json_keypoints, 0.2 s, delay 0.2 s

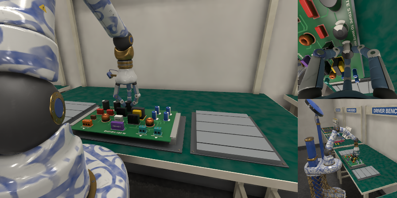R 448 180 68, 1 0 -100, 92 -40 0, 22, tips 0 -19 145, 17 10 145, -16 10 145. Base. Camera 10 -267 299, 75 58 -33, 60 -80 -4
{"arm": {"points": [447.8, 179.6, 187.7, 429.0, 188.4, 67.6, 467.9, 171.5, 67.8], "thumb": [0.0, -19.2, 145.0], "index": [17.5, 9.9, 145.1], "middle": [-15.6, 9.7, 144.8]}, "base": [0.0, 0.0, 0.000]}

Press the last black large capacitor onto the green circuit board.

{"arm": {"points": [447.8, 179.0, 171.0, 427.9, 188.0, 51.0, 468.2, 170.4, 51.0], "thumb": [0.0, 12.4, 123.9], "index": [-20.4, -12.5, 112.4], "middle": [21.0, -12.3, 112.8]}, "base": [-0.1, -0.1, 0.000]}
